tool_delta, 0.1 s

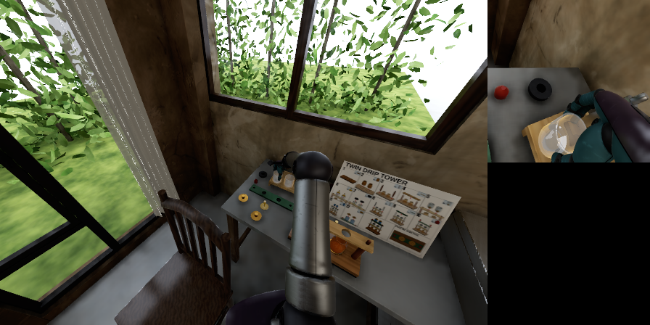R 211 684 744, 0 100 0, -11 0 99, 51, tips 15 14 124, 24 79 126, 6 79 125, -10 40 64, -21 39 58. Base. Camera 1529, 0 62 79, 100 0 0

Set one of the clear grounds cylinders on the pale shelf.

R500500497500500500484t501517498i499492499m500490498r500500497l501500498 B500500500
